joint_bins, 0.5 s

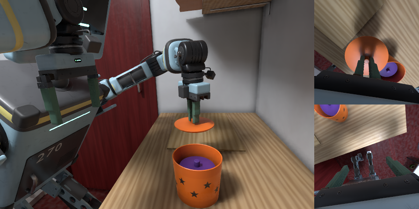R joints 160 34 -76 116 -49 105 -89, 345 -120 271, 0 0 -100, 0 -100 0, 110. L joints 150 26 -99 83 -69 95 -83, 567 132 167, 0 0 -100, 65 -76 0, 14. Torso joints 258. Base. Camera 646 -417 372, -34 90 -26, 94 33 -8

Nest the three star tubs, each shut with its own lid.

128 128 128 128 128 128 128 255 126 102 135 133 131 122 160 0 128 128 128 128
